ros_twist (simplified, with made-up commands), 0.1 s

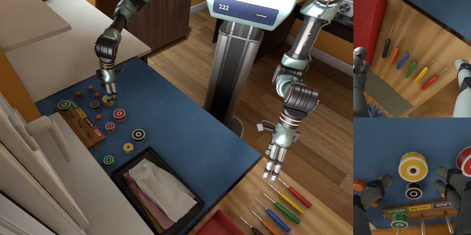R 387 -479 56, 14 -10 -99, 59 81 0, 65, tips 0 -42 146, 12 40 147, -12 41 147. L 534 235 165, 40 0 -92, -92 0 -40, 126, tips 0 75 145, 12 -74 147, -12 -74 147. Base. Camera 1006 56 837, -61 -19 -77, -36 93 5

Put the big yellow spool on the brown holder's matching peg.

right_twist: {linear: {x: -0.005, y: 0.003, z: -0.053}, angular: {x: 0.00, y: 0.00, z: 0.00}}
right_gripper: {position: 0.066}
right_thumb: {thumb_x: 0.000, thumb_y: 0.000, thumb_z: 0.000}
right_index: {index_x: 0.000, index_y: 0.000, index_z: 0.000}
right_middle: {middle_x: 0.000, middle_y: 0.000, middle_z: 0.000}
left_twist: {linear: {x: 0.000, y: 0.000, z: 0.000}, angular: {x: 0.00, y: 0.00, z: 0.00}}
left_gripper: {position: 0.126}
left_thumb: {thumb_x: 0.000, thumb_y: 0.000, thumb_z: 0.000}
left_index: {index_x: 0.000, index_y: 0.000, index_z: 0.000}
left_middle: {middle_x: 0.000, middle_y: 0.000, middle_z: 0.000}
cmd_vel: {linear: {x: 0.000, y: 0.000}, angular: {z: 0.00}}
